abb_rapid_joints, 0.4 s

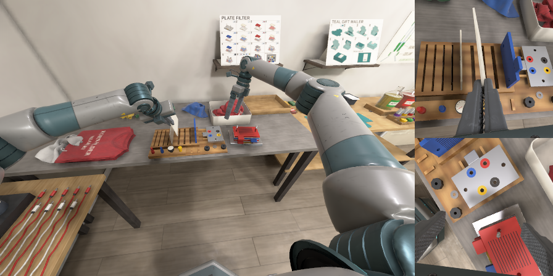R joints 95 40 -90 55 -77 91 -21, 754 -382 192, 0 22 -97, 60 -78 -18, 120. L joints 91 22 -86 100 -119 69 -102, 726 -34 224, 55 -30 -78, -17 -95 25, 3. Torso joints 679. Base. Head -18 41. Camera 137 -28 612, 72 -24 -66, -31 -95 0
T_ROB_R: MoveAbsJ [94.6,40.4,-90.0,55.2,-76.5,90.9,-21.5], vmax, fine, tool0;
T_ROB_R: g_MoveTo 120.3;
T_ROB_L: MoveAbsJ [91.1,21.8,-86.3,100.3,-119.3,69.3,-101.9], vmax, fine, tool0;
T_ROB_L: g_MoveTo 3.3;
Set_torso [678.8];
Set_base [0.0,0.0,0.0];
Set_head [-18.3,40.8];

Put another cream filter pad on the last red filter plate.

T_ROB_R: MoveAbsJ [96.1,32.9,-85.7,46.7,-67.4,90.6,12.0], vmax, fine, tool0;
T_ROB_L: MoveAbsJ [76.2,15.4,-75.9,97.4,-135.6,51.0,-80.2], vmax, fine, tool0;
T_ROB_L: g_MoveTo 0.0;
Set_base [-0.1,0.0,0.0];
